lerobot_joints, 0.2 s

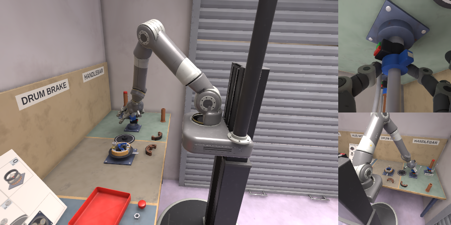R joints 5 41 -31 120 -18 -7 -35, 530 -374 104, 30 -47 -83, 85 53 0, 41, tips 0 -33 176, 30 95 176, 0 31 178, -30 98 175. Torso joints 799. Base. Camera 178 810 636, 7 -92 -38, -100 -9 4
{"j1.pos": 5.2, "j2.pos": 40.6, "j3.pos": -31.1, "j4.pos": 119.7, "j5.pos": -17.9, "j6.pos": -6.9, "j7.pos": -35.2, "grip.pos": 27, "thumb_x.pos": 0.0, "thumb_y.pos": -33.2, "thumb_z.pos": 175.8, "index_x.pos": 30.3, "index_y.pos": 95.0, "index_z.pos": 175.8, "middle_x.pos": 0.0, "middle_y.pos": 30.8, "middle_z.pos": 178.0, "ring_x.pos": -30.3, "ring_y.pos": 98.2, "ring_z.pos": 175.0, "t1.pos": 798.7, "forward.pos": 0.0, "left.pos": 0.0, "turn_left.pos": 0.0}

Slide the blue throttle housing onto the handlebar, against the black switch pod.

{"j1.pos": 5.1, "j2.pos": 40.6, "j3.pos": -31.2, "j4.pos": 119.7, "j5.pos": -17.8, "j6.pos": -6.8, "j7.pos": -35.2, "grip.pos": 29, "thumb_x.pos": 0.0, "thumb_y.pos": -35.8, "thumb_z.pos": 175.8, "index_x.pos": 30.3, "index_y.pos": 94.6, "index_z.pos": 175.9, "middle_x.pos": 0.0, "middle_y.pos": 32.3, "middle_z.pos": 178.0, "ring_x.pos": -30.3, "ring_y.pos": 99.0, "ring_z.pos": 175.0, "t1.pos": 798.6, "forward.pos": 0.1, "left.pos": 0.0, "turn_left.pos": 0.0}
